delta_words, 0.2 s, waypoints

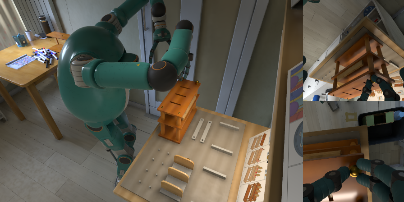R 121 543 787, 2 100 1, 53 -2 85, 8, tips 0 -13 144, 12 12 146, -12 11 146. L 43 503 900, 10 87 -49, 99 -3 16, 126, tips 0 75 145, 12 -74 147, -12 -74 147. Base. Camera 753, -3 66 75, 100 5 0

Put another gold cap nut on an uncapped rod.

R left 1 down 1 cw 30 close 8t500509496i500491497m500496498 L right 0 tipaway 0 B500500500
